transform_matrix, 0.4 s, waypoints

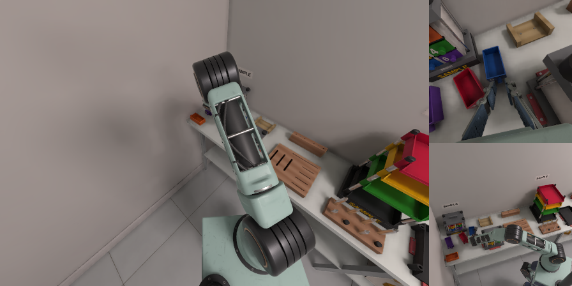R 665 -18 9, 34 -47 -81, -81 -58 0, 24. Base. Camera -4 131 646, 63 -3 -78, -6 -100 0
matrix: 0.472 -0.813 0.341 0.665 -0.664 -0.582 -0.470 -0.018 0.581 -0.005 -0.814 0.009; gripper: 0.024
base: 0.000 0.000 0.000

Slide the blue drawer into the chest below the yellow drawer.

matrix: 0.472 -0.813 0.342 0.665 -0.664 -0.582 -0.469 -0.018 0.580 -0.006 -0.815 0.007; gripper: 0.000
